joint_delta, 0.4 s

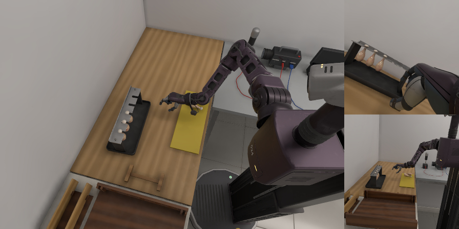R joints 8 82 -61 116 -48 -50 143, 426 -357 985, 60 7 -80, 77 -30 56, 30, tips 13 10 104, 13 69 105, 6 36 63, -8 34 55, -18 32 50. Torso joints 805. Base. Camera 401 222 1856, -1 -52 -85, -100 0 1

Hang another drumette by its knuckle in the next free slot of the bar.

R440635452515248557458500t500500500i500500500m500500499r500500499l500500500 B500500500
